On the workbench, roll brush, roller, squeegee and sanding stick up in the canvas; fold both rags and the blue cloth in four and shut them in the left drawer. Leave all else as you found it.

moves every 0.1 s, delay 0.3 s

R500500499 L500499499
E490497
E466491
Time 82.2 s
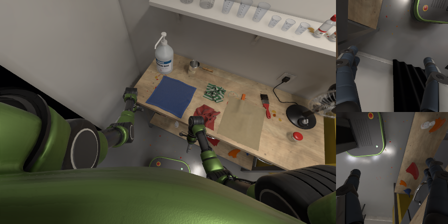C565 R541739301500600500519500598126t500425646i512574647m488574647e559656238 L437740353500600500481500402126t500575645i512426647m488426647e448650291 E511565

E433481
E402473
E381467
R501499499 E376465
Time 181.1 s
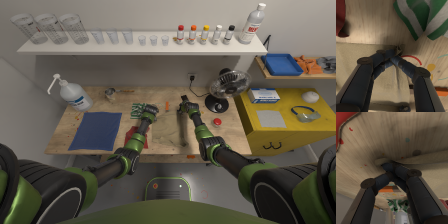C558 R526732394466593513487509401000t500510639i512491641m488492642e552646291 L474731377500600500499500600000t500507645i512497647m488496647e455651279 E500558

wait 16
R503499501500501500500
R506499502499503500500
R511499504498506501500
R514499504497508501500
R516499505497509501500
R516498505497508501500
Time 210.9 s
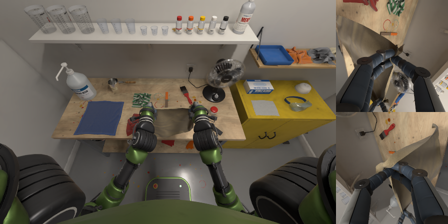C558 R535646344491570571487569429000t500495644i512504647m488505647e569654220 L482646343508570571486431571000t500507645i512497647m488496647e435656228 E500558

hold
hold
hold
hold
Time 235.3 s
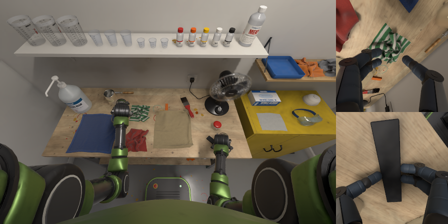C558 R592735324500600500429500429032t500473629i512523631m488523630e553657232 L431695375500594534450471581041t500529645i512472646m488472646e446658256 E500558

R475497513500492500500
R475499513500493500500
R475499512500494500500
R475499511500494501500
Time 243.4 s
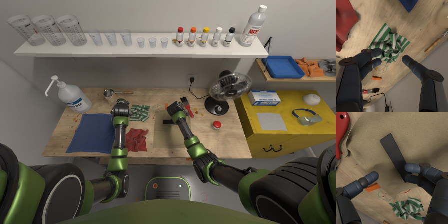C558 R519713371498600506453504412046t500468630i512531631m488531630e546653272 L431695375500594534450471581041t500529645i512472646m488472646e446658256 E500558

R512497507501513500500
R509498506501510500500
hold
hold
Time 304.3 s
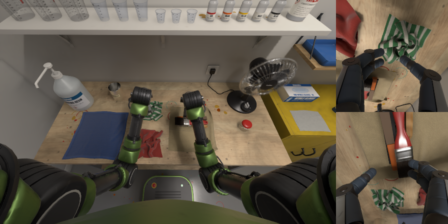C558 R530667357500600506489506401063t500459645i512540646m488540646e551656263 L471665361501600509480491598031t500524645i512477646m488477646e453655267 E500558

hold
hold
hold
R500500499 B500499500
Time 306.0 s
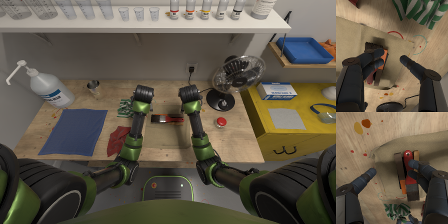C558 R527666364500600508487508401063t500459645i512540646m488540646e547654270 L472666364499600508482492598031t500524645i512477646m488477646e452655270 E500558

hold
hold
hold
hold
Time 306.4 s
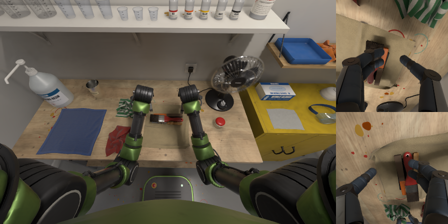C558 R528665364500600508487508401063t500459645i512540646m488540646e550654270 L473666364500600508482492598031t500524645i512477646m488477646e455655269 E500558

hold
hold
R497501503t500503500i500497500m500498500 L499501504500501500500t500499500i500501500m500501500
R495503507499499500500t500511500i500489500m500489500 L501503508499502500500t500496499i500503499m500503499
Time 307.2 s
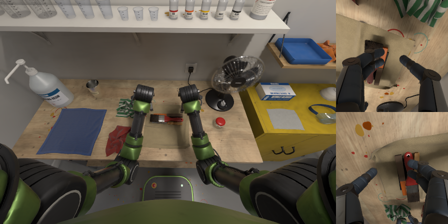C558 R527666365500600508487508401056t500463645i512537646m488537646e549654271 L473666365500600508483492598029t500523645i512478646m488478646e455654271 E500558

R490514517t500503500i500497500m500497500 L502514519498505500500
R490515516498497500500t500503500i500495500m500496500 L502515518498505500500i500499500m500499500
R491517514498497500500t500503500i500497500m500497500 L501517515498505500500
R493520512498497500500t500516494i500487496m500487496 L501519514498506500500
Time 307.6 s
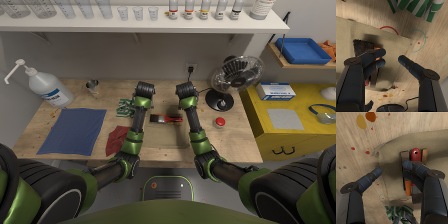C558 R524670371500600505490505401038t500473645i512528646m488528646e547652276 L474670372500600505488495599026t500522645i512479647m488479647e455653275 E500558

R494521510498497500500t500503499i500497499m500497499 L501521510498506500500
R496523507498497500500t500511496i500489497m500490497 L501522508498506500500
R498524503498498500500t500492503i500505502m500505502 L501523504
R499524500t500492503 L500524501499503500500
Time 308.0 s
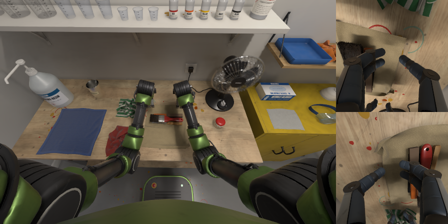C558 R521676376500600502493503400022t500481643i512520645m488521645e545650280 L474676378500600502494498600028t500523646i512478647m488478647e456651280 E500558

R500522499 L500522498
R500519498 L500519498
R500515498t500499501 L500515498
R500511497 L500511498
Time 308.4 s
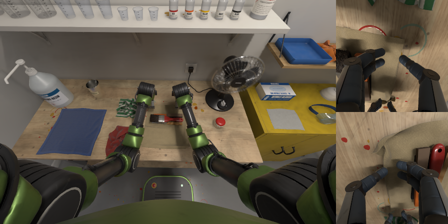C558 R520685378500600500496500400021t500481644i512519646m488519645e545650281 L474685380500600500500500600028t500523646i512478647m488478647e456651280 E500558

R500506498
hold
hold
hold
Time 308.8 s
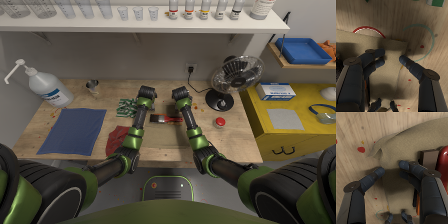C558 R519691378500600500496500400027t500477645i512521646m488522646e546651280 L474691380500600500501500600028t500523646i512478647m488478647e455651279 E500558

hold
hold
hold
R501498499
hold
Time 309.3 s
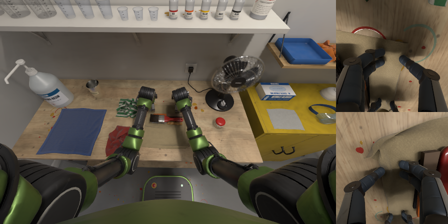C558 R519692378500600500496500400027t500477646i512521646m488522646e546651279 L474691380500600500501500600028t500523646i512478647m488478647e455651279 E500558

hold
hold
R500500499 L500500499
R500501499 L500501499
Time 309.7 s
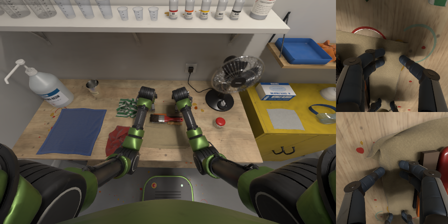C558 R520691378500600500496500400027t500477646i512521646m488522646e546651279 L474691379500600500501500600028t500523646i512478647m488478647e455651279 E500558

hold
hold
hold
R500500500 L500501499
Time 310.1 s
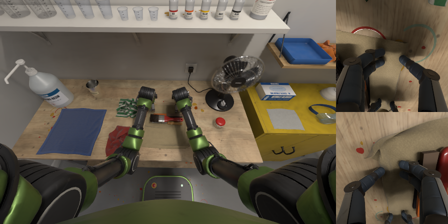C558 R520691378500600500496500400027t500477646i512521646m488522646e546651279 L474692380500600500501500600028t500523646i512478647m488478647e455651279 E500558

R500501500 L500502499
hold
R500501499
Lt500501500
Rt500499500
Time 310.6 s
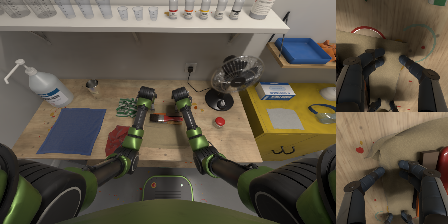C558 R520692378500600500496500400027t500477645i512521646m488522646e546651280 L474692380500600500501500600028t500523646i512478647m488478647e455651279 E500558

hold
Rt500504500i500497500m500497500 Lt500496500i500504500m500504500
Ri500496500m500496500 Lt500495500i500505500m500505500
Rt500504500 Li500505500m500505500
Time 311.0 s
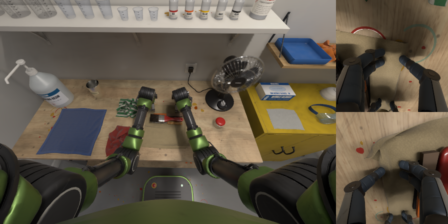C558 R520692378500600500496500400027t500477645i512521646m488522646e546651280 L474692380500600500501500600028t500523645i512478647m488478647e455651279 E500558

Rt500504500i500496500m500496500 Lt500495500i500505500m500505500
Rt500504500i500496500m500496500 Lt500496500i500505500m500505500
Rt500504500i500496500m500496500 Lt500496500i500505500m500505500
Rt500504500i500496500m500496500 Lt500496500i500505500m500505500
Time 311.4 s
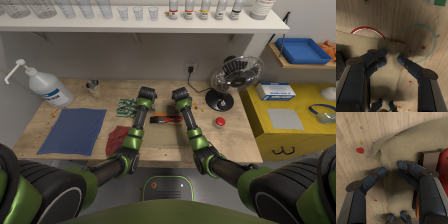C558 R520692378500600500496500400019t500481645i512518646m488518646e546651280 L474692380500600500501500600019t500519645i512482647m488482647e455651279 E500558

Rt500504500i500496500m500496500 Lt500496500i500505500m500505500
Rt500504500i500496500m500496500 Lt500496500i500505500m500505500
Rt500504500i500496500m500496500 Lt500496500i500505500m500505500
Rt500504500i500496500m500496500 Lt500496500i500505500m500506500
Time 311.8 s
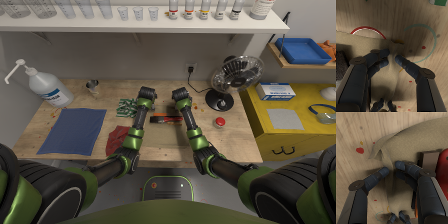C558 R520692378500600500496500400010t500486645i512513646m488514646e546651280 L474692380500600500501500600009t500514645i512488647m488487647e455651279 E500558

Rt500504500i500496500m500496500 Lt500496500i500505500m500506500
Rt500504500i500495500m500496500 L500502500t500495500i500506500m500506500
Rt500504500i500495500m500495500 Lt500495500i500506500m500507500
R500501500t500504500i500495500m500495500 Lt500498499i500503499m500503499
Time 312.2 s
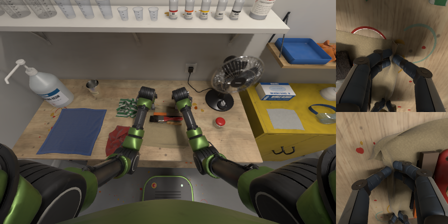C558 R520692378500600500496500400001t500491645i512509646m488509646e546651280 L474692380500600500501500600001t500510645i512492647m488492647e455651279 E500558

R500501500t500501500i500494500m500494500 Lt500485493i500513494m500513494
Rt500500499i500493499m500493499 Lt500473484i500522488m500523488
Rt500508497i500493497m500493497 Lt500466477i500528483m500529483
Rt500521490i500485492m500485492
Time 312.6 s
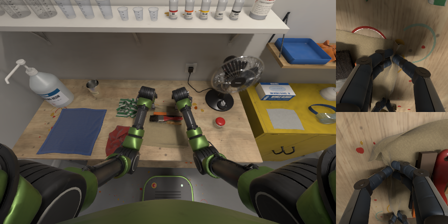C558 R519692379500600500496500400000t500492646i512507648m488507648e546651280 L474691380500600500501500600000t500510647i512494648m488493648e455651280 E500558

Rt500531481i500477486m500477486
Rt500533477i500474483m500475484
Rt500532478i500474484
R501501500
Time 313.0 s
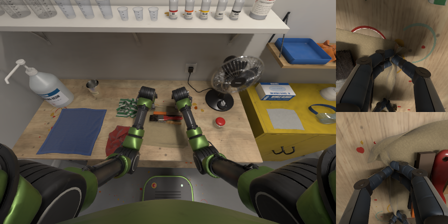C558 R519692379500600500496500400000t500493646i512505647m488504647e546651280 L475692380500600500501500600000t500508645i512495647m488495647e455651280 E500558

L499502500
hold
R501501500
R501501501 L499502500
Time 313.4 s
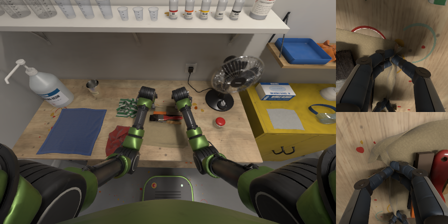C558 R519692379500600500496500400000t500494645i512505647m488504646e546651280 L475692380500600500501500600000t500508645i512495647m488495647e455651280 E500558

hold
hold
hold
L499502500
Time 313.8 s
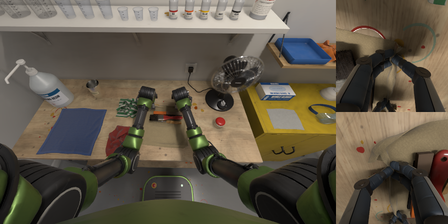C558 R519692379500600500496500400000t500494645i512505647m488504646e546650280 L475692380500600500501500600000t500508645i512495647m488495647e455651280 E500558

hold
hold
R501497498501500500500 L499498499501500500500
R501494497502500500500 L499495498502500500500
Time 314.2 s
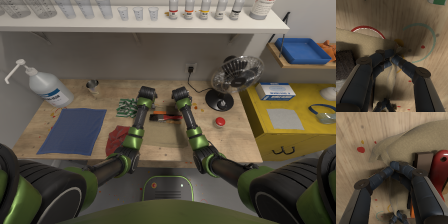C558 R519692379500600500496500400000t500494645i512505647m488504646e546650281 L475692381500600500501500600000t500508645i512495647m488495647e455651280 E500558

R501489495504500500500m500476485 L499490495504500500500
R501486493506500500500 L500486493506500501500
R501485490508500500500 L500484490508500500500
R501486488509500500500 L500483488510500500500
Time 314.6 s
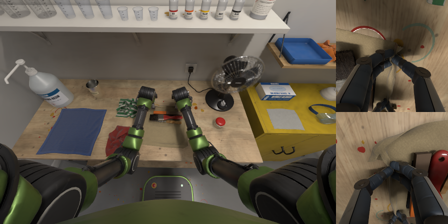C558 R519691378500600501496501400000t500494645i512505647m488503646e546651279 L475691380501600501501499600000t500508645i512495647m488495647e455651279 E500558

R500487487511500500500 L499485486511499500500
R500489487512500499500 L499487485512499500500
R500492485513500499500 L499490484513500500500i500527484
R501493484513500500500 L499491484514500500500
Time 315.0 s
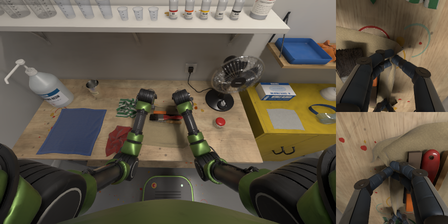C558 R520686375500599511496511401000t500494645i512505647m488503646e547653274 L475686377500599511501489599000t500508645i512495647m488495647e454653273 E500558

R501495484513500500500 L500493484514500500500
R501496486512500500500 L500494485512500500500
R500498489509500500500 L500496488509500500500
R500499491507500500500 L499497492507500500500
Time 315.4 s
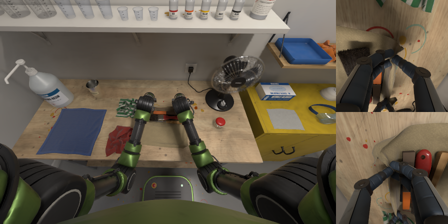C558 R519683371500597526496526404000t500494645i512505647m488503646e550656264 L474682372500597526500474597000t500508645i512496647m488495647e452656262 E500558

L499499495
hold
hold
hold
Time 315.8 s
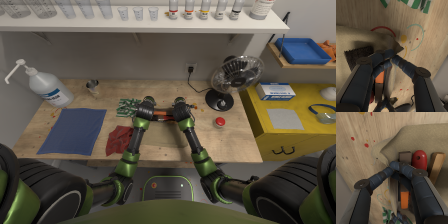C558 R519682368500593537496537407000t500494645i512505647m488503646e553657256 L474681369501593536501464593000t500508645i512496647m488495647e450658253 E500558

hold
R501500497502500500500 L500499498502500500500
R501499496504500500500 L500498496504500500500
R500499493507500500500 L500498493507500500500
R500499491508500500500 L499498490509500500500
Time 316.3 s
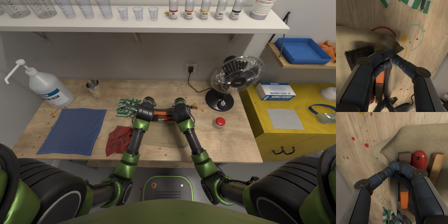C558 R519682368500593538496538407000t500494645i512505647m488503646e553658254 L474681369501593537501463593000t500508645i512496647m488495647e449658252 E500558

R500500488509500500500 L499498488510499500500
R501500487510500500500 L499499486510499500500
R501501486509500500500 L500500486510500500500
R501501487509500500500 L500500486509500500500
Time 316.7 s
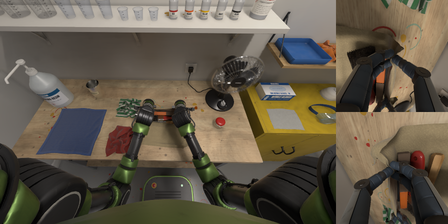C558 R519682366500589545496545411000t500494645i512505647m488503646e555658250 L474681366501590545501455590000t500508645i512496647m488495647e448658247 E500558

R500502488507500500500 L500500488507500500500
R500502489506500500500 L500499489506500500500
R500501491504500500500 L499500491
R501501493503501500500 L500499494503500500500
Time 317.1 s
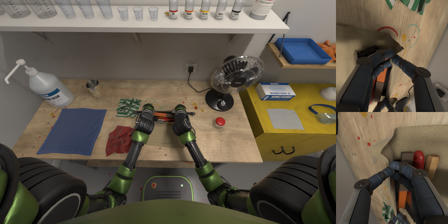C558 R519682362500584554496554416000t500494645i512505647m488503646e559658243 L474680362500584554500446584000t500508645i512496647m488495647e445658239 E500558

L500500496502500500500
hold
hold
hold
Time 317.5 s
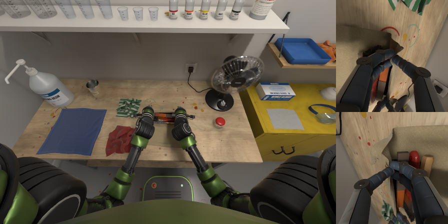C558 R519682359500581559496558419000t500494645i512505647m488503646e561658238 L475680360500582558500442581000t500508645i512496647m488495647e443657234 E500558

R500500497 L499499498
R500499495501500500500 L499498496501500500500
R501499493 L499497493502500500500
R501499491502500500500 L499497491
R501498491502500499500 L499498490502500500500
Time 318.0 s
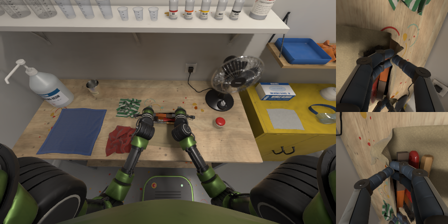C558 R519682359500581559496559419000t500494645i512505647m488503646e562658238 L475680359500581559500441581000t500508645i512496647m488495647e442657233 E500558

R500498490502500500500 L500498490502500500500
R501499490 L500498491
R501500490501500500500 L500499491
R501501490 L499499490
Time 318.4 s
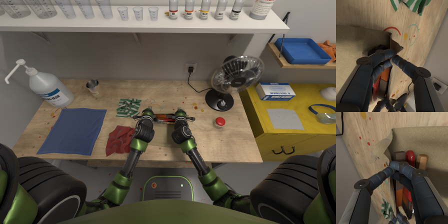C558 R519681356500579561496561421000t500494645i512505647m488503646e563658236 L474680357501580560501440580000t500508645i512496647m488495647e441657231 E500558

R501501490 L499500490
R501501491 L499499491
R500501492 L500500492
R500501494 L500499493
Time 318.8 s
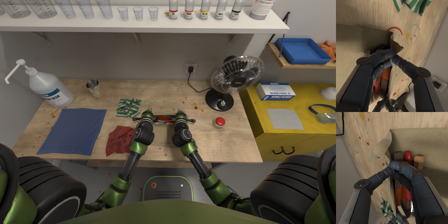C558 R519681353500579562496562421000t500494645i512505647m488503646e565657233 L474679354501579561501439579000t500508645i512496647m488495647e439656228 E500558

R501501495
hold
L499500498
hold
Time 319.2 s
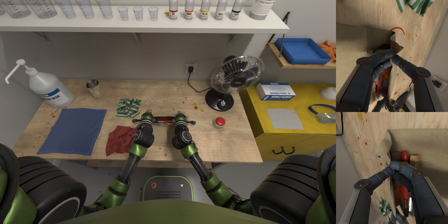C558 R519681351500579562496562421000t500494645i512505647m488503646e567657232 L474679352501579561501439579000t500508645i512496647m488495647e438656226 E500558

hold
hold
hold
L500500499
R501502497 L500500498
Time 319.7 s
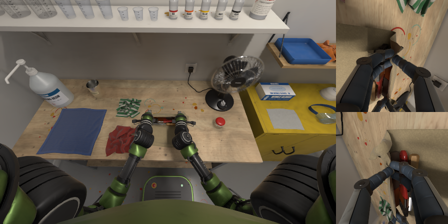C558 R519681351500579562496562421000t500494645i512505647m488503646e567657231 L474679351501579561501439579000t500508645i512496647m488495647e438656225 E500558

R501502495 L500500496
R501503493 L499501493
R501503492 L499501492
R501504492 L499501491
R501503492 L500501492501499500500
R500503493 L500501493
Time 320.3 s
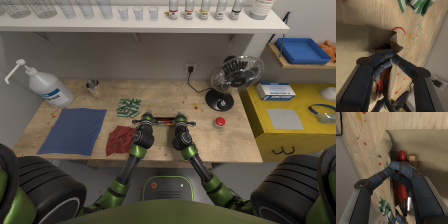C558 R519682349500579562496562421000t500494645i512505647m488503646e568656230 L474680350501579561501439579000t500508645i512496647m488495647e437655224 E500558

hold
L499500498500500500500
hold
hold
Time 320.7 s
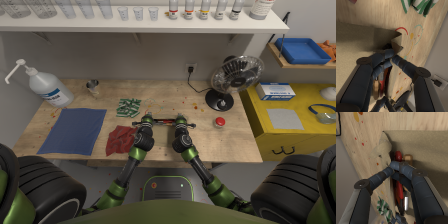C558 R519683347500579562496562421000t500494645i512505647m488503646e569656229 L474680348500579562500438579000t500508645i512496647m488495647e436655223 E500558

hold
R501500499t500527483i500477487m500480488 L499499499t500471482i500523487m500523487
R501499499t500511492i500492494m500494495 L500498499t500487492i500508494m500508494
R501498499t500491500i500510499m500511500 L500497499t500507499i500490499m500490499
R501498499t500484501i500516500m500517501 L500497499t500514501i500484500m500484500
R501497499t500482502i500517500m500518501 L500497499t500517501i500483500m500483500
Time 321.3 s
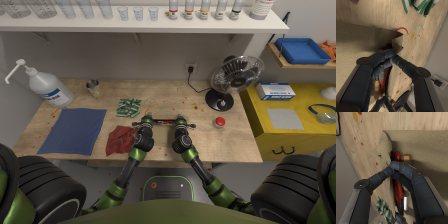C558 R519683347500579562496562421000t500494645i512505647m488503646e570656229 L474680347501579562500438579000t500508645i512496647m488495647e436655222 E500558

Rt500489501i500511501m500511501 L500497499t500511501i500489501m500490501
R500497499t500497500i500504500m500504500 L500497499t500503500i500496500
L500497499m500500501
R500498500i500499500 Lm500501500
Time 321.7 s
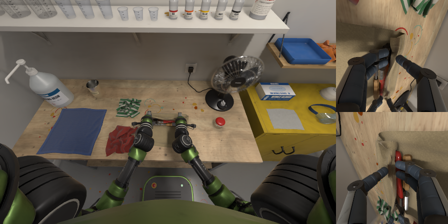C558 R519682347500579562496562421019t500481645i512518646m488517646e570656229 L474679347500579562500438579020t500519645i512483646m488482646e436655222 E500558

hold
hold
R500499499
hold
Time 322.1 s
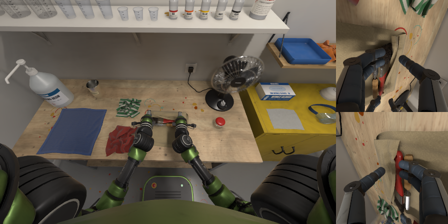C558 R520682347500579562496562421026t500478645i512522646m488521646e569656229 L474678347500579562500438579027t500522645i512479646m488479647e436655222 E500558

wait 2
R500500498497500500500 L500499498497500500500
R500500496494500500500 L500499497495500500500
R500499493491500500500 L500499494491500500500
R500499491489500500500 L500499491488500500500
R500499489487500500500 L500499489487500500500
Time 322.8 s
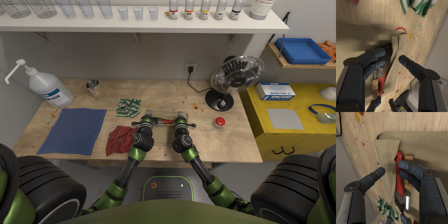C558 R520681347500579561496561421026t500478645i512521646m488521646e569656229 L474678347500579561500439579026t500522645i512479646m488479647e436655223 E500558

R500499488486500500500 L501499488486500500500
R499499486486500500500 L500500486486500500500
R500500485486500500500 L500500485486500500500
R500500484486500500500 L500500484486500500500
